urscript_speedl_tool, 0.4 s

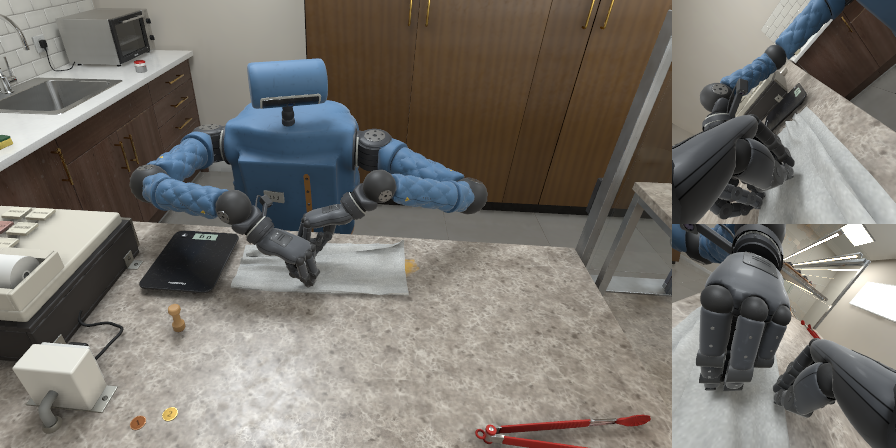R -62 620 713, 27 96 -3, 86 -26 -45, 0, tips 16 39 124, 24 49 124, 6 49 124, -13 40 62. L -59 611 799, -26 95 -18, 96 27 1, 0, tips 16 -41 123, 24 -52 125, 6 -50 124, -13 -41 61. Camera 1552, 0 56 83, 100 0 0

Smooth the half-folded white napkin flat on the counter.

speedl(in_tool([-0.005, -0.016, 0.034, 0.00, 0.00, 0.00]), a=5) # right
rq_move(255) # right
set_thumb([0.000, 0.007, -0.003]) # right
set_index([0.000, -0.010, -0.001]) # right
set_middle([0.000, -0.006, -0.002]) # right
set_ring([0.000, 0.000, 0.000]) # right
speedl(in_tool([0.004, 0.001, 0.037, 0.00, 0.00, 0.00]), a=5) # left
rq_move(255) # left
set_thumb([0.000, 0.000, 0.000]) # left
set_index([0.000, 0.000, 0.000]) # left
set_middle([0.000, 0.000, 0.000]) # left
set_ring([0.000, 0.000, 0.000]) # left
